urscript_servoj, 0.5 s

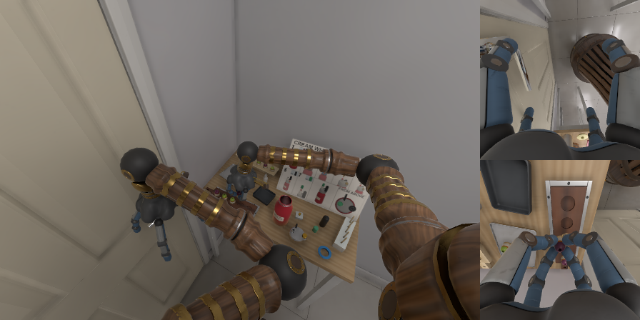R joints 43 73 -98 108 68 -80 -28, 650 -113 89, 10 11 -99, -9 99 10, 18, tips 0 -20 179, 20 0 178, 0 18 179, -18 -1 179. L joints 106 -63 -98 137 -76 -115 33, 470 159 222, 0 0 -100, 0 -100 0, 195, tips 0 110 179, 110 0 179, 0 -110 179, -110 0 179. Torso joints 411. Base. Camera 118 -19 811, 72 -14 -68, -19 -98 0
servoj([0.7576, 1.2710, -1.7158, 1.8921, 1.1844, -1.3945, -0.4893]) # right
rq_move(231) # right
set_thumb([0.000, -0.020, 0.179]) # right
set_index([0.020, 0.000, 0.178]) # right
set_middle([0.000, 0.018, 0.179]) # right
set_ring([-0.018, -0.001, 0.179]) # right
servoj([1.8415, -1.1008, -1.7184, 2.3867, -1.3302, -2.0035, 0.5726]) # left
rq_move(0) # left
set_thumb([0.000, 0.110, 0.179]) # left
set_index([0.110, 0.000, 0.179]) # left
set_middle([0.000, -0.110, 0.179]) # left
set_ring([-0.110, 0.000, 0.179]) # left
set_torso([0.411])
set_base([0.000, 0.000, 0.0000])

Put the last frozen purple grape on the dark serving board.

servoj([0.7907, 1.2545, -1.7460, 1.9484, 1.1632, -1.3996, -0.4615]) # right
rq_move(251) # right
set_thumb([0.000, -0.012, 0.175]) # right
set_index([0.009, -0.001, 0.172]) # right
set_middle([0.000, 0.006, 0.172]) # right
set_ring([-0.006, 0.001, 0.172]) # right
servoj([1.8406, -1.0992, -1.7152, 2.3858, -1.3265, -2.0015, 0.5745]) # left
set_torso([0.412])
set_base([0.000, 0.000, -0.0002])
